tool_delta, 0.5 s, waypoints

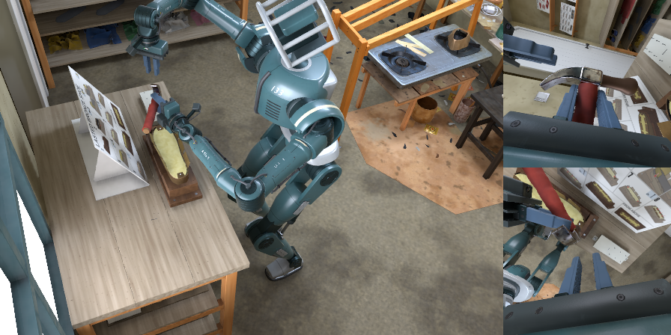R -262 1139 1360, 1 100 -1, -94 1 33, 20. L -251 1217 1295, -64 3 77, 3 100 -2, 31. Base. Camera 1476, 5 77 64, 100 -7 0

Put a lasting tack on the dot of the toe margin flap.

R450540559499500534500 L499500500499501499470 B500500500
